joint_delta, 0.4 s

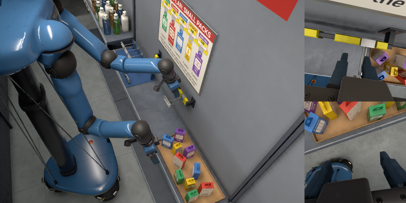R joints 45 2 122 11 -111 -34, 377 -460 987, 29 -3 -96, -10 -99 0, 94. L joints -44 48 61 -14 -95 43, 597 -201 1064, 35 1 -94, 4 -100 0, 30. Torso joints 751. Base. Camera 141 -951 1988, 26 60 -76, 94 -35 4

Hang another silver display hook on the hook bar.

R501500499500500500500 L561370712513433425500 B500500500
